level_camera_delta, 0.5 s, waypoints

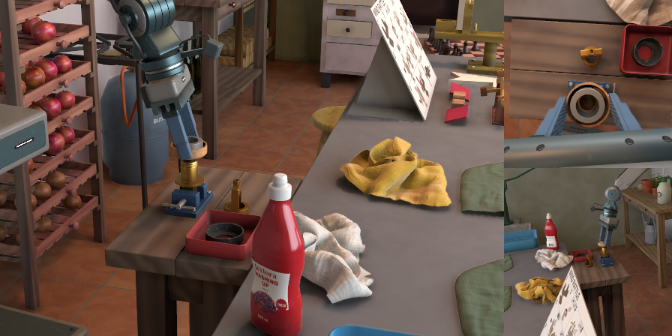R -95 458 1283, 28 96 -4, -12 -1 -99, 57. Camera 565, 1 36 93, 100 -2 0

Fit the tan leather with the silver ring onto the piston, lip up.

R500508502500500500495
